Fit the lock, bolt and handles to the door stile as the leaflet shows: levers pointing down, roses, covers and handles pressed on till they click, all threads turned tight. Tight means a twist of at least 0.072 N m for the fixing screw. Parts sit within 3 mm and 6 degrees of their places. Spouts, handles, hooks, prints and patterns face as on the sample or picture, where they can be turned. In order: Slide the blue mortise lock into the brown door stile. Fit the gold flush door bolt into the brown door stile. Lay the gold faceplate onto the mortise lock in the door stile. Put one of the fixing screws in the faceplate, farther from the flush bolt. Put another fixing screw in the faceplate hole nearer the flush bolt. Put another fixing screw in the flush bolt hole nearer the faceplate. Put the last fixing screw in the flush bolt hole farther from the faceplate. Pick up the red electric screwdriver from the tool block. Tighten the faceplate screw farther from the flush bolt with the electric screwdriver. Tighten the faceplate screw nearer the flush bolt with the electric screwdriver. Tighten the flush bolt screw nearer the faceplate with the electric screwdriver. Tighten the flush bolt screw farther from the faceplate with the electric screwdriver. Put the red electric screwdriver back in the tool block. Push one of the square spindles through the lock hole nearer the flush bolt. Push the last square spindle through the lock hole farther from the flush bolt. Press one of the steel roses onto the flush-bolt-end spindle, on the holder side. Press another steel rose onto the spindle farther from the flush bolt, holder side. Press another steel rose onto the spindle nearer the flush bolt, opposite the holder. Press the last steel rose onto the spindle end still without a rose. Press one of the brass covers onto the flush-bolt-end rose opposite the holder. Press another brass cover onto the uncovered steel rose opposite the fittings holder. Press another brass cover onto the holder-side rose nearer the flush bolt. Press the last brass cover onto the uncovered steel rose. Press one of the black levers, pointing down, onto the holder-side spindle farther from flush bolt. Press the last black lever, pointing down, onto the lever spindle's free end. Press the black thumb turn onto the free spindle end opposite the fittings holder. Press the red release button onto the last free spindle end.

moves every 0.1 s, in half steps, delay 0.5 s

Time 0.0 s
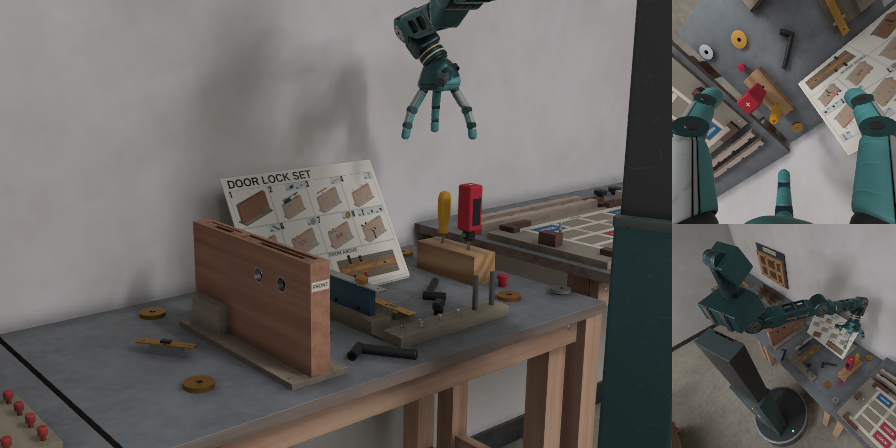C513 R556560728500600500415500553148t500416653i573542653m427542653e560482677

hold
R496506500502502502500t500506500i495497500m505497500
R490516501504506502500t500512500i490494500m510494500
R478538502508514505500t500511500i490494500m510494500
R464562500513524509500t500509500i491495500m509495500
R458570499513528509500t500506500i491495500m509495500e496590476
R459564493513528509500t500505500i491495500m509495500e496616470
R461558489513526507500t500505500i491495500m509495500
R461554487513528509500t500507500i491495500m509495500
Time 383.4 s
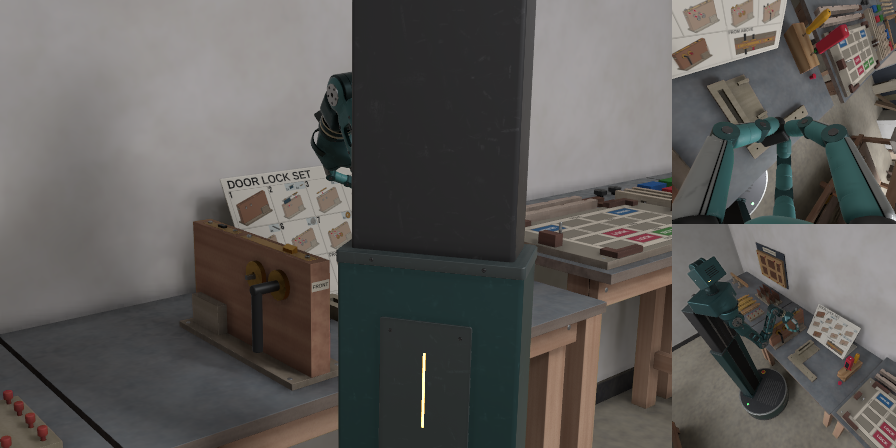C513 R512574646541572556590476465011t500484651i508505648m485509651e530580577

R500506500t499534476i476485482m536473462
R500518500t499529481i483489488m532474469e500518500
R500532500t499524486i489492494m527476476e498534502
R500544500t499526484i489492493m527476475e500546502
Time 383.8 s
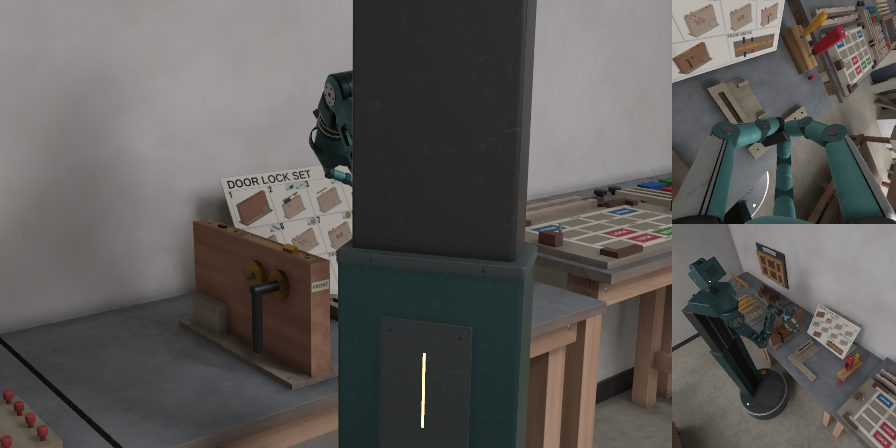C513 R512573646541571557590476464011t500484650i508505648m485509651e530580576

R500552500t499526484i488492493m527476475e504548496
R500556500t499526484i488492493m527476475e506548494
R500548500t499526484i489492493m527476475e504546496
R500542500t498526483i489492493m527475474e502542498
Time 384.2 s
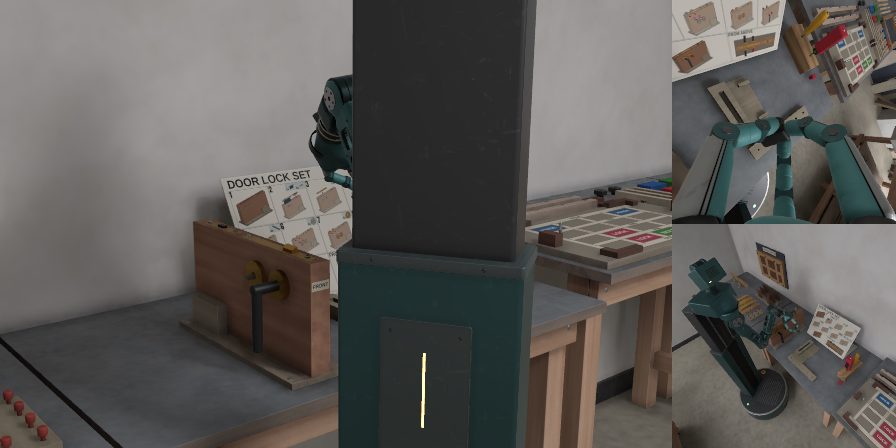C513 R512576646541571557590476464012t500484650i508505649m485509651e530582576

R500540500t498527483i489492493m527475474e500542500
R500542500t498527483i489492493m527475474e500542500
R500542500t498527483i490492494m527475474e500542500
R500540500t498527483i490493494m527475474e500542502
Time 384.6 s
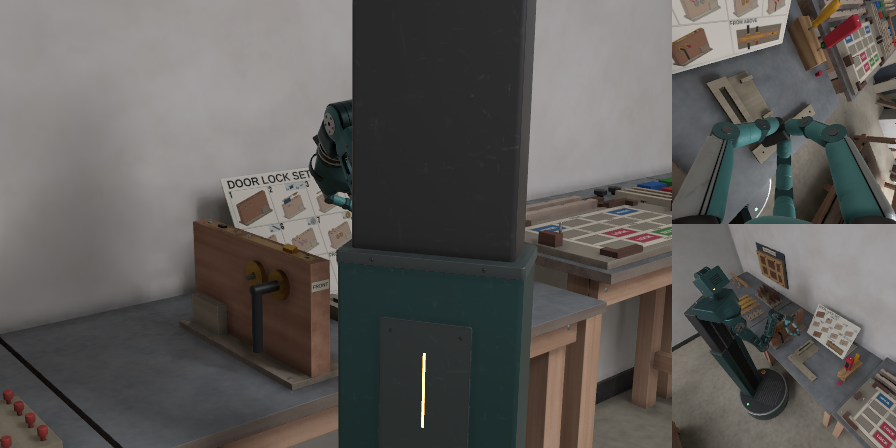C513 R512586646541571557590476464012t500484651i509505650m485509651e531591575

R502542500t498527483i490493494m527475474e500542500
R500542500t498527483i490493494m527474474e500544500
R500542500t498527482i491493494m527474473e500542500
R500540500t498527482i491493494m527474473e500542500
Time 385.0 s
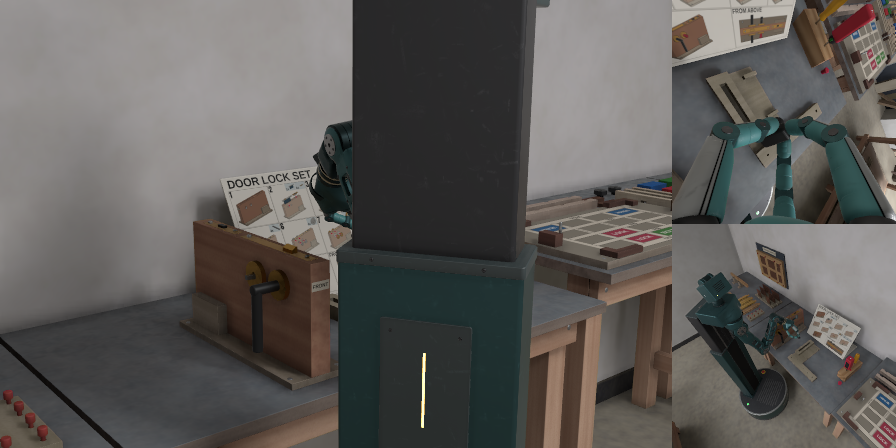C513 R512595646541571557590476464012t500484651i509505650m485509651e531600575

R500538500t498527482i491493494m527474473e498540502
R500536500t498527482i491493495m527474473e496540504
R500528500t498527482i492493495m527474473e493540509
R500516500t498528483i492493496m527474473e494526506
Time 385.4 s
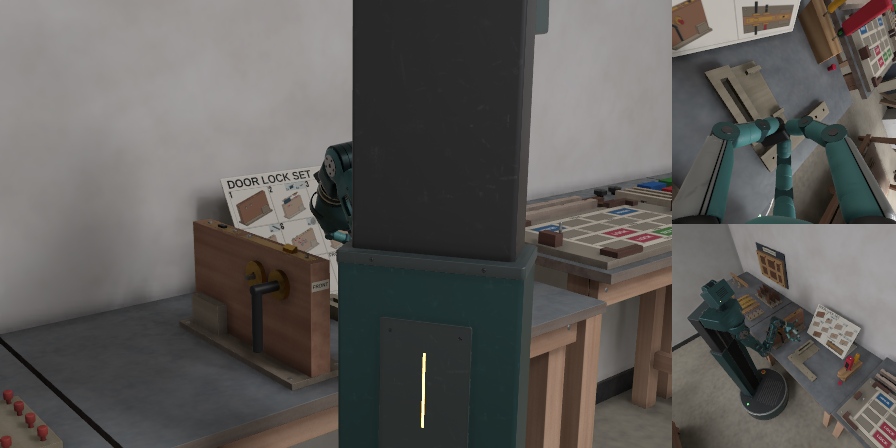C513 R512604646541571557590476464012t500484651i509505650m485509651e531609575

Rt498528482i492494495m527474472
R500500500t498528482i492494496m527473473
Rt498528482i492494496m527473473
Rt498528482i493494496m527473473
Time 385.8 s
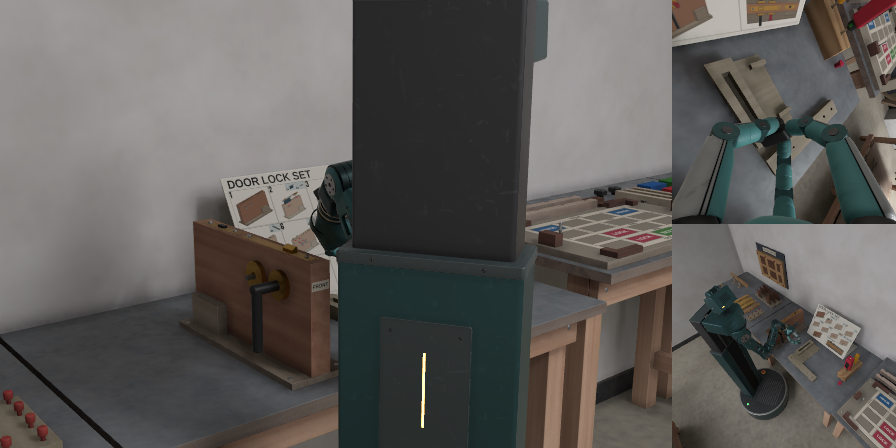C513 R512612646541571557590476464012t500484651i509505650m485509651e531617576

Rt498528482i492494496m527473473
R500496498502500502500t498528482i493494496m528473473
R499488492508502503500t498528482i493494496m528473473
R497474482519504507500t498528482i493494496m528473473
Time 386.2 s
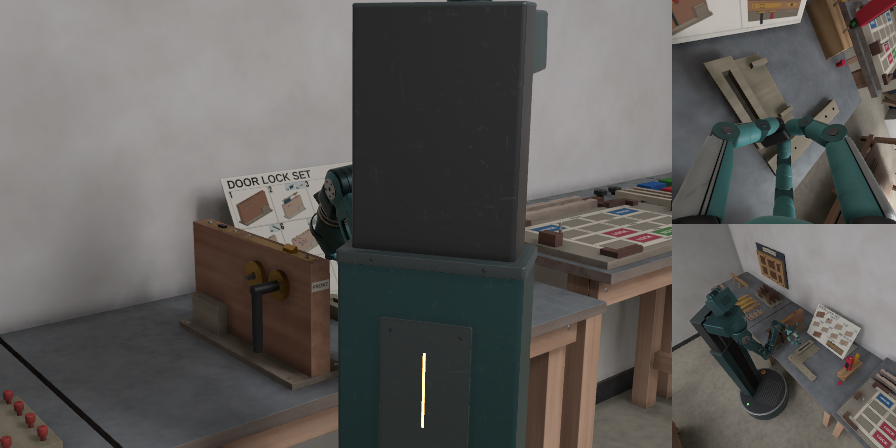C513 R512613646541571557590476464012t500484651i509505650m485509650e530620577

R492458470531508512500t498528482i493494496m528473473
R485440459541510513500t498528481i493494496m528473472
R474424448549512511500t498529480i491492495m529473470
R464414440549514507500t498532477i487490491m533472465
R458416437544514503500t498535474i483488488m535471461
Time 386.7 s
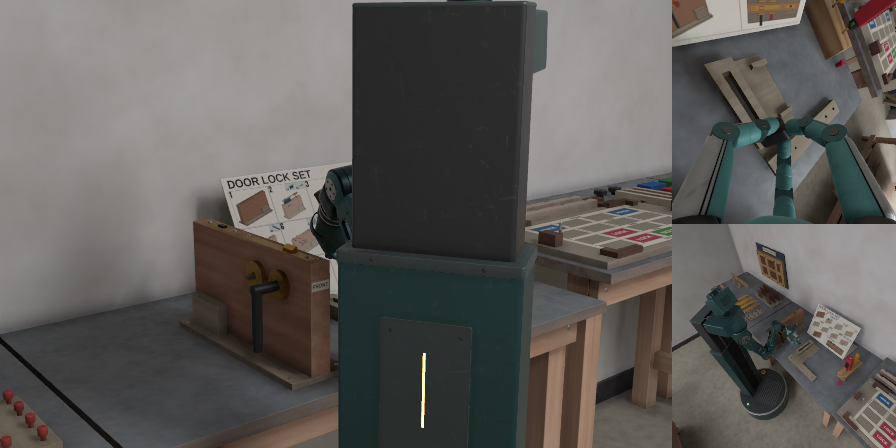C513 R512612645541570558590478463012t500484651i509505650m485509651e530620576

R451420435538512495500t498535474i482487487m537470458
R445428430529512488500t498532476i482487487m535471461
R435438428517512481500t498532477i483488488m534471463
R425452429504512476500t498533476i483488488m534471462
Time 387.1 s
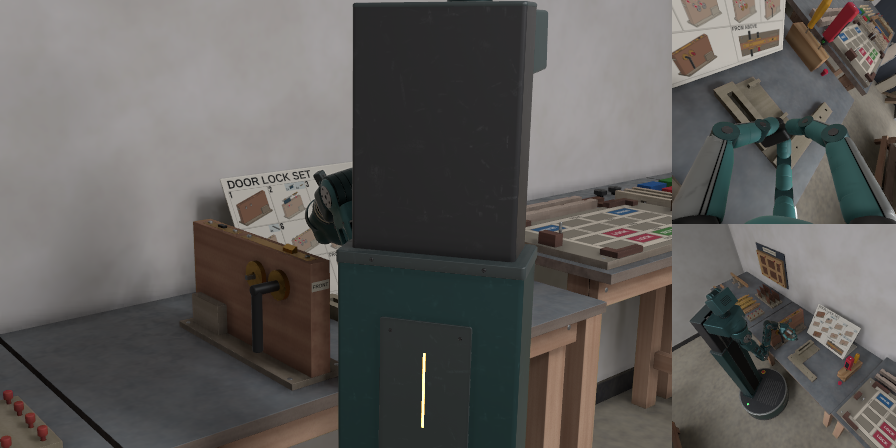C513 R509600638540556573589497454012t500484651i509505650m485509650e531622567

R411468436492512468500t498531479i486489491m533471465
R402484445479512463500t498526484i494493497m527473473
R395502455473512460500t498526484i493493496m528474473
R391520461471512460500t498532478i488490492m533472465
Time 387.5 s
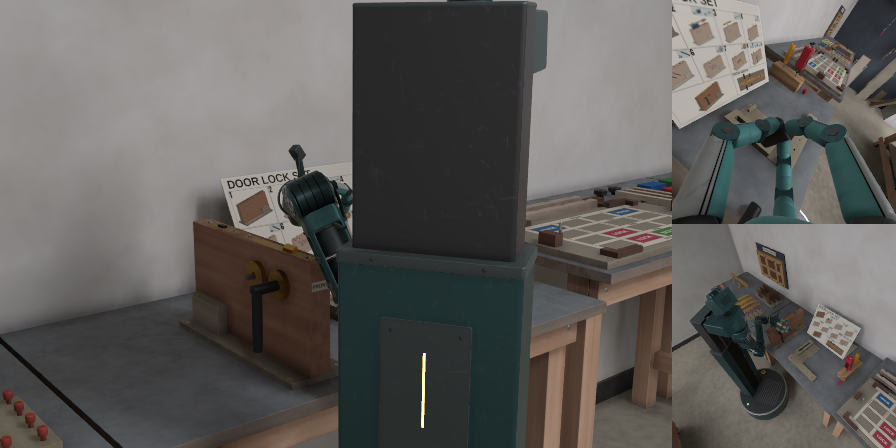C513 R499583625547534581585509448012t500484650i509505649m485509650e521620561

R397538467473512462500t498535473i484488488m536471460
R408554468480514465500t498535473i482487487m537470458
R420568469490512469500t498533477i483487488m535471462
R434576469498510476500t498532476i483488488m534471462
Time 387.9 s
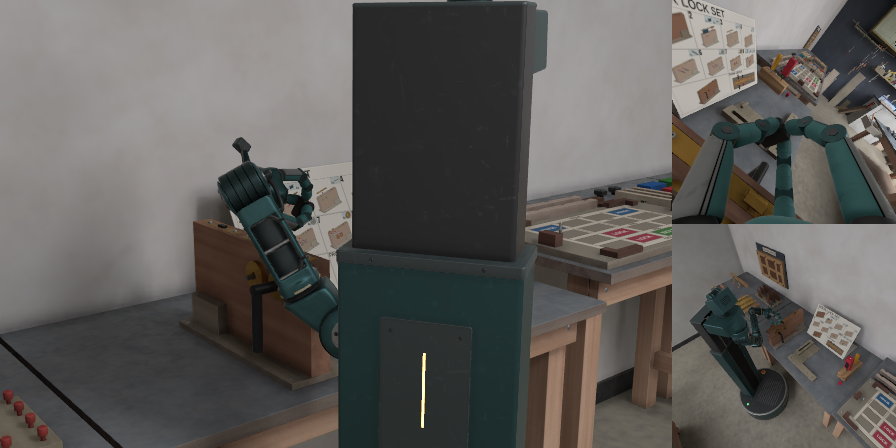C513 R482575611560525576580489441012t500484650i509505650m485509650e501611556

R446578470505508482500t498532476i484488488m534471462
R460574475507504487500t498533477i484488489m534470462
R471566480507500489500t498532476i484488489m534470462
R477560484507498491500t497532476i484488489m534470462
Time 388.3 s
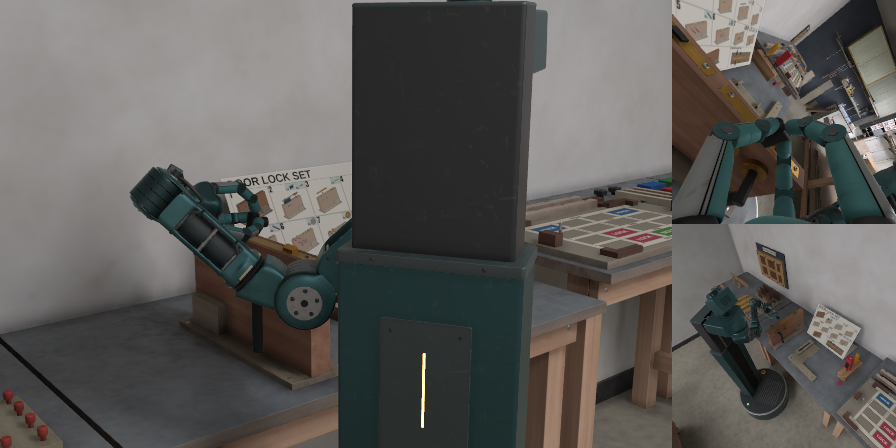C513 R461581603573519565566458438012t500485650i509505649m485509650e486598555

R483550491506498496500t497533476i485488489m534470462
R490540499502498498500t497533476i485488489m534470462
R498524504t497532477i485488490m534470462
R502510506t497532476i485488490m534470462
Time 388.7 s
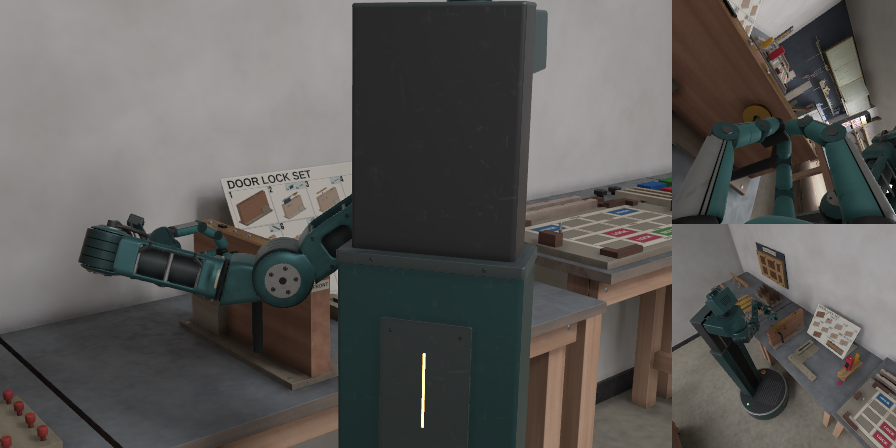C513 R449596597579506561555450433012t500485650i509505649m485509650e479589552

R504502504t497529480i491491494m530471468
Rt498524485i496494497m525475476
Rt498524485i496494497m526474474
R500500500t498528482i495494497m528474472
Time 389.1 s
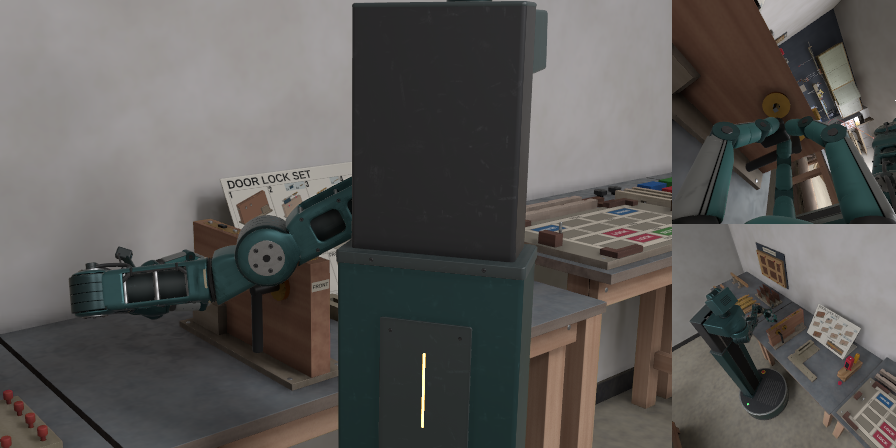C513 R445606595579500562554451432012t500485650i509505649m485509650e473580551

Rt498528481i495494497m528474472
Rt498528481i495494497m528474472
Rt498528482i495494497m528474472
R504498506498502502500t498528482i495494497m528474472
